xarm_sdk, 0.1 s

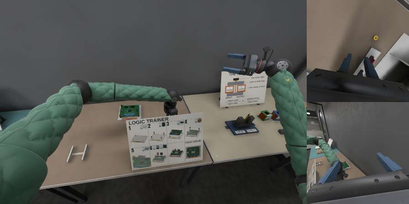R 793 -370 477, 46 89 -7, 87 -43 23, 110. L 744 -94 71, 0 0 -100, -90 -43 0, 38. Base. Camera 149 -2 766, 74 3 -68, 4 -100 0
right.set_servo_cartesian([793.0, -370.3, 476.6, 106.7, -76.0, 136.3])
right.set_gripper_position(850)
left.set_servo_cartesian([744.3, -93.5, 71.2, -179.9, -0.3, -64.2])
left.set_gripper_position(291)
base.move(0.0, 0.0, 0.0)

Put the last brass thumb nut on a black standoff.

right.set_servo_cartesian([793.0, -370.2, 476.6, 106.7, -75.9, 136.3])
left.set_servo_cartesian([732.2, -147.0, 65.1, -180.0, -0.1, -54.3])
base.move(0.0, -0.1, 0.0)
